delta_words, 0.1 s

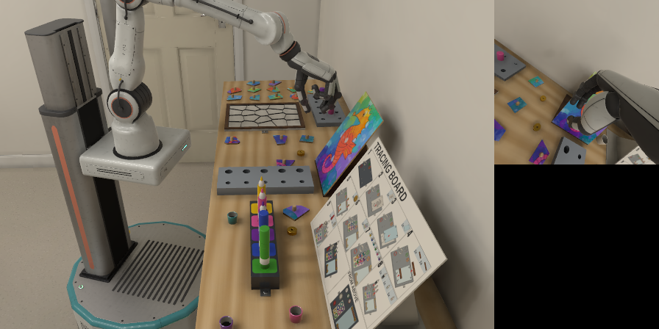R 203 565 1278, 4 100 -1, 100 -4 3, 29, tips 21 41 177, 34 91 178, 9 92 178, -14 58 93, -31 55 84. Base. Camera 766, -1 52 86, 100 2 0

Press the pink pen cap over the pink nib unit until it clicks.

R right 18 away 53 tipaway 1 ccw 1 open 1t500500500i500500500m500500500r500500500l500500499 B500500500
